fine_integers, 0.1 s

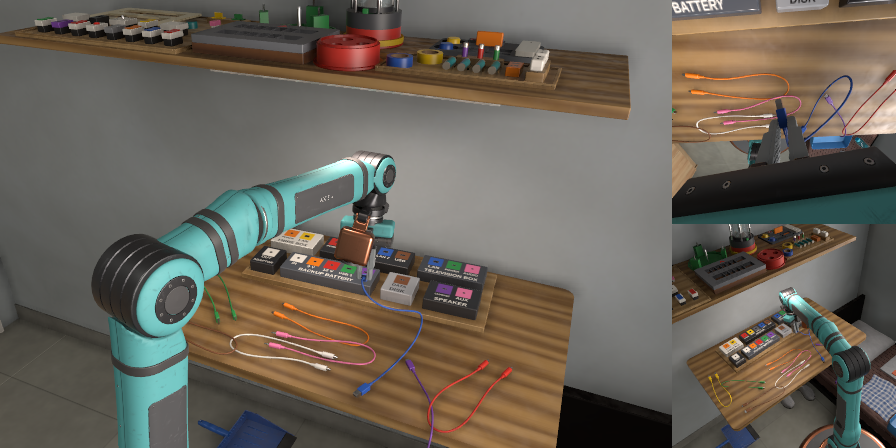R 635 -29 172, -19 -9 -98, 42 -91 0, 11. Base. Camera -248 -594 864, 71 52 -48, 59 -81 1
63480,-2878,17175,30106,6550,-3248,1138,0,0,0

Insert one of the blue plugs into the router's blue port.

69117,-3807,11420,30340,4814,-4100,958,-6,6,0
